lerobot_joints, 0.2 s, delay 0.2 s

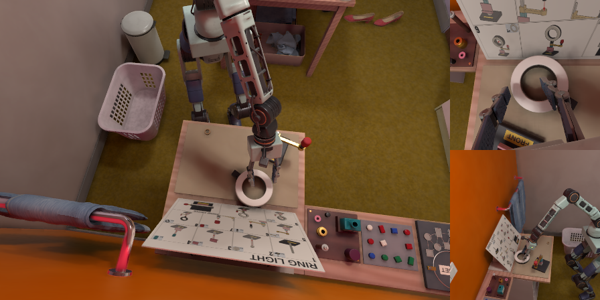R joints 5 41 16 97 -43 20 45, 674 59 865, 46 -2 -89, -5 -100 -1, 66. Torso joints 318. Base. Camera 831 -93 1648, -35 5 -94, 20 98 -2
{"j1.pos": 5.0, "j2.pos": 41.1, "j3.pos": 16.3, "j4.pos": 97.2, "j5.pos": -42.9, "j6.pos": 20.4, "j7.pos": 45.3, "grip.pos": 48, "t1.pos": 318.2, "forward.pos": 0.0, "left.pos": 0.0, "turn_left.pos": 0.0}

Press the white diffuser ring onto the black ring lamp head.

{"j1.pos": 0.0, "j2.pos": 44.4, "j3.pos": 10.4, "j4.pos": 90.3, "j5.pos": -42.0, "j6.pos": 27.3, "j7.pos": 58.8, "grip.pos": 69, "t1.pos": 318.9, "forward.pos": -0.1, "left.pos": 0.0, "turn_left.pos": 0.0}
